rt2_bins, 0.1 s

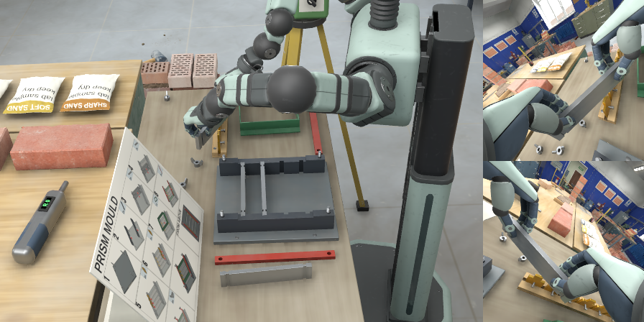R 442 53 127, 5 26 -96, 100 -5 4, 4, tips 15 30 104, 18 47 106, 4 46 105, -11 42 101. L 469 168 129, -6 -29 -96, -93 36 -5, 4, tips 13 -32 104, 19 -49 105, 4 -48 105, -10 -46 102. Base. Camera 68 1404 1065, 19 -76 -63, -98 -21 -5

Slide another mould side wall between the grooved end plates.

0 129 128 128 128 128 128 255 128 128 128 128 128 128 128 128 128 128 128 128 129 128 128 128 128 128 255 128 128 128 128 128 128 128 128 128 128 128 128 123 128 132
